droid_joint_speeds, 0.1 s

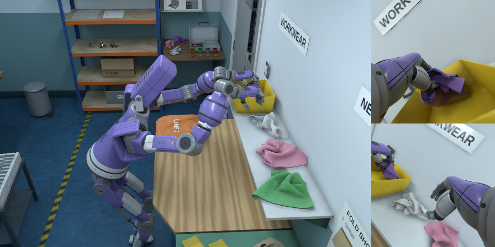R joints 131 33 -49 74 68 -80 15, 639 -151 1352, 39 16 -91, 84 34 42, 40, tips 15 19 124, 21 74 125, 4 74 125, -13 75 121. L joints 109 26 -40 83 22 -68 34, 734 160 1283, 68 0 -73, -73 0 -68, 4, tips 16 -37 124, 22 -56 127, 0 -55 127, -13 -48 122. Torso joints 418. Base. Camera 249 -1475 2141, 4 83 -56, 100 -5 1

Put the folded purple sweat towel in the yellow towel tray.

[0.00, 0.00, 0.00, 0.00, 0.00, 0.00, 0.00, 0.58, 0.000, 0.000, 0.000, 0.000, 0.000, 0.000, 0.000, 0.000, 0.000, 0.000, 0.000, 0.000, -0.01, 0.00, 0.01, 0.01, 0.14, -0.20, -0.05, 1.00, 0.000, 0.000, 0.000, 0.000, 0.000, 0.000, 0.000, 0.000, 0.000, 0.000, 0.000, 0.000, 0.000, 0.000, 0.000, 0.00]
